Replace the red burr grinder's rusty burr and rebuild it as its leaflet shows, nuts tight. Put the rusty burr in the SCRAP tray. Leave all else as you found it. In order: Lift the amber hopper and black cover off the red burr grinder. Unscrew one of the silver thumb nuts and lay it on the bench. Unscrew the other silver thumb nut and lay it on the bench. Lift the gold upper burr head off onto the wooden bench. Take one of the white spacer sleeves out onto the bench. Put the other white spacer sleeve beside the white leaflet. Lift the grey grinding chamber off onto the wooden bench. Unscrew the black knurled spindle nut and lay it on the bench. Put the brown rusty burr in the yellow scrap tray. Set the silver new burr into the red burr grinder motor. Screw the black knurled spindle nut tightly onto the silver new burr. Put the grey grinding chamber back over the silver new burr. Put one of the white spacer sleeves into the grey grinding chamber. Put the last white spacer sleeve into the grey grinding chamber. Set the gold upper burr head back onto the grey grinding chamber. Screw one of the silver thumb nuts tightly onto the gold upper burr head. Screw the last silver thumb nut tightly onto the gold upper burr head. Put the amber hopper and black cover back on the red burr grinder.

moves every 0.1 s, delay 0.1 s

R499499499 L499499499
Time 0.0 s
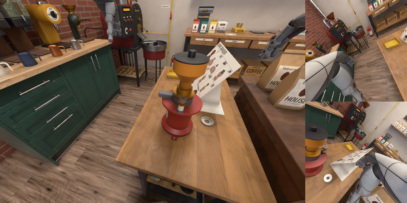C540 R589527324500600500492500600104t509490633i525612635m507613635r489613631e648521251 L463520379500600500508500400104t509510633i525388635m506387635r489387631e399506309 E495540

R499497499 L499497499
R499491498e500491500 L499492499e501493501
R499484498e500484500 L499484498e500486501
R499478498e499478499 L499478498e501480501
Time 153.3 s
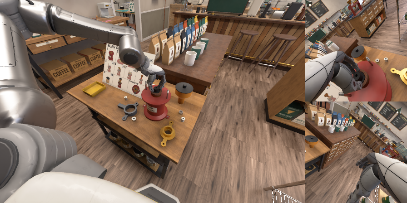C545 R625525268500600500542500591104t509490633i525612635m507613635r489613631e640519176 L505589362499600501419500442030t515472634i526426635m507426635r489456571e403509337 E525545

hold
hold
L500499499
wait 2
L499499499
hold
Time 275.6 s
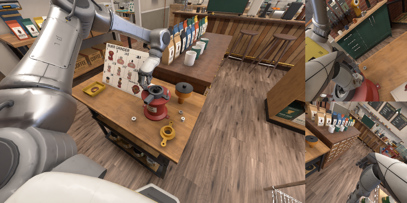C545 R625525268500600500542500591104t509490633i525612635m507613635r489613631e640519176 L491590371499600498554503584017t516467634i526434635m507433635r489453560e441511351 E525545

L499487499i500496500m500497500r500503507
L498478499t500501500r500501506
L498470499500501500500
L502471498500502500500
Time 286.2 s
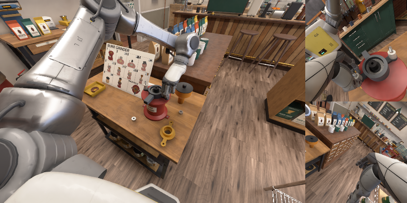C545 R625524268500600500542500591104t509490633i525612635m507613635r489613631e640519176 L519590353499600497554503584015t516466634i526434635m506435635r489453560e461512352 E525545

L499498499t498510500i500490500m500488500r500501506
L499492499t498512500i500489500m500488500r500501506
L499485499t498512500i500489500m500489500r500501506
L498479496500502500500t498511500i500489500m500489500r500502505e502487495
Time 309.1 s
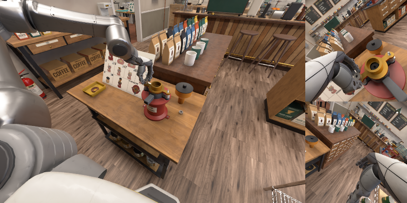C545 R625525268500600500542500591104t509490633i525612635m507613635r489613631e640519176 L491582371500600500443500418023t515470634i525431635m507431635r489453560e395508330 E525545

L500496500500445501500t500501500m500498500r500501501e551478521
L500497500501442501500t500499500r500502505e559481523
L500498500501442502500r500503507
L500499500500443502500r500502507
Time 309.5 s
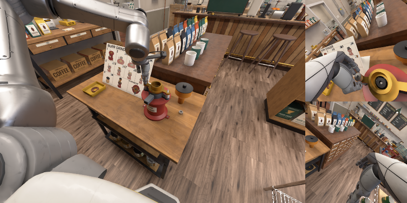C545 R625524268500600500542500591104t509490633i525612635m507613635r489613631e640519176 L491581371502600499519498402029t515473634i525427635m507428635r489454562e413499338 E525545

L500499500500443502500r500501506e554499517
L499499500500442502500
L499499500500442501500e539507512
L499500500499443501500r500500501e533504507
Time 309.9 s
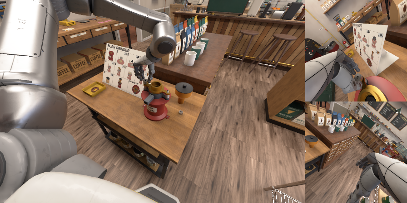C545 R625525268500600500542500591104t509490633i525612635m507613635r489613631e640519176 L491580371501600500592499461028t515472634i525427635m507428635r489456570e438500346 E525545

L499499500499443501500
L499499500500443501500e511514508
L498499500500442500500
L498499500500442499500
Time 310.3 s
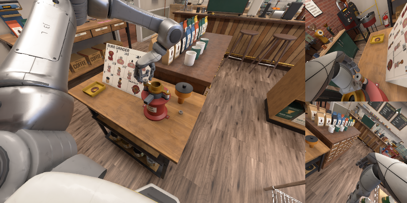C545 R625525268500600500542500591104t509490633i525612635m507613635r489613631e640519176 L491580371500600500594500535028t515472634i525427635m507427635r489456571e443502348 E525545

L497500500499443499500e484513504
L497499500499443499500
L497499500500443499500
L497499500500442499500
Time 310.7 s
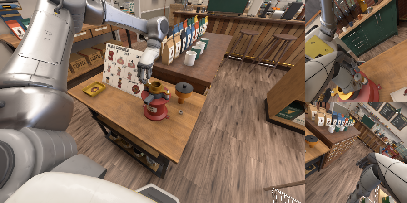C545 R625525268500600500542500591104t509490633i525612635m507613635r489613631e640519176 L491580371500600501534499594028t515472634i525427635m507427635r489456571e436507349 E525545

L497499499499442499500
L498499499499442498500
L498498499500442498500
L498498499500442499500
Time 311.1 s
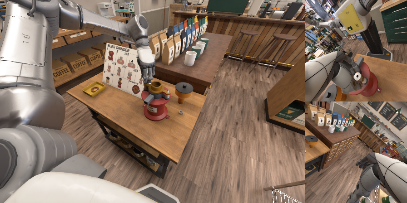C545 R625525268500600500542500591104t509490633i525612635m507613635r489613631e640519176 L491580371499600501450499587028t515472634i525427635m507427635r489456571e417509344 E525545

L498498498500442499500e454500473
L499498498501443498500e458502473
L499500499501451498500e470502478
L500503499501462498500e482501486
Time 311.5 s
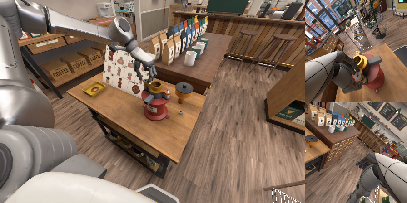C545 R625525268500600500542500591104t509490633i525612635m507613635r489613631e640519176 L490580371498600500400498509028t515472634i526427635m507427635r489456571e396508331 E525545

L501503499501477498500
hold
L499499500500498499500
hold
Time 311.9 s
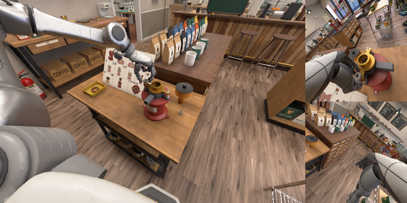C545 R625525268500600500542500591104t509490633i525612635m507613635r489613631e640519176 L491582371500600500402500481028t515472634i526427635m507427635r489456571e393508329 E525545

Lt500499500i500501500m500501500
Lt501496500i500505500m500505500
Lt501495500i500505500
Li500505500m500505500
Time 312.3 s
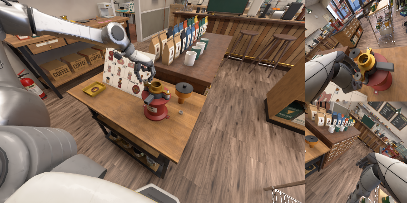C545 R625525268500600500542500591104t509490633i525612635m507613635r489613631e640519176 L491582371500600500402500481026t515471634i526428636m507429635r489456571e393508329 E525545

Lt501496500i500500499m500505500
Lt500497499i500503499m500502499
Lt501484495i499510497m500507496r500500498
Lt502476491i498515496m499511494r500500497
L499499498500501500500t502477492r500500497
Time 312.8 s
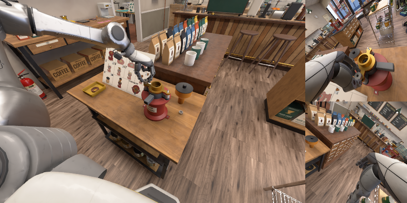C545 R625525268500600500542500591104t509490633i525612635m507613635r489613631e640519176 L491582371500600500402500481018t516466634i526431635m507433635r489456570e393508329 E525545

L499499498500511500500t502477492m499511496r500500497
L499500499500525500500t502476491i497514495m500512495r500500497
L499500499500540501500t502473489i497516494m500513494r500500497
L500500499500551500500t503470487i497518494m500515493r500499497
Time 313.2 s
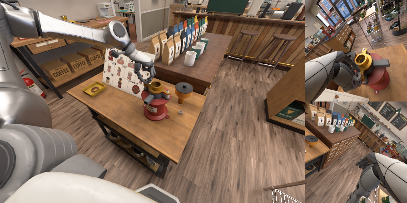C545 R625525268500600500542500591104t509490633i525612635m507613635r489613631e640519176 L490582371500600500400500506017t516465633i526431635m506433635r489456566e394510331 E525545

L500500499500556500500t503469486i497519493r500499497
L499500498500558500500t503469487m499516493r500499497
L499500498500558501500t503469486r500499497e550506528
L499500499500557501500t503469486
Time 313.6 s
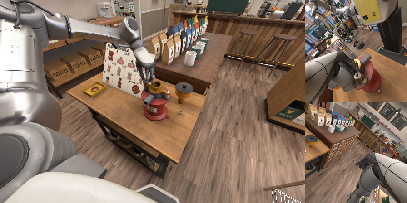C545 R625525268500600500542500591104t509490633i525612635m507613635r489613631e640519176 L491582371501600501448500585016t516465634i526432635m506434635r489455562e413516345 E525545

L499500499500557501500t503469487r500499499
L499500499500557502500t503469487r500499499
L499500499501557502500t503469487e545494510
L499500499501557501500t503469487e539486504
